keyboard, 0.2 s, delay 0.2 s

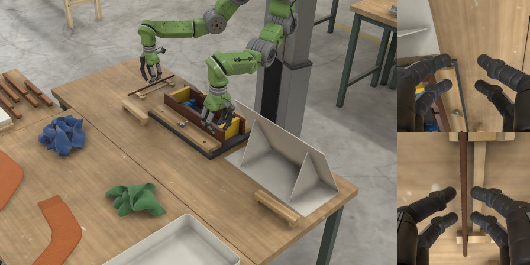R -220 1220 2059, 1 100 0, 67 -1 -74, 16, tips 19 -16 147, 18 16 147, -18 16 147, -18 -16 146. L 71 1052 1441, 0 100 0, -85 0 -53, 30, tips 19 23 146, 18 -23 146, -18 -23 147, -18 23 146. Base. Camera 1273, 0 60 80, 100 -1 0

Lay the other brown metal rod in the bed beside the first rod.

R> f6 s1 z2
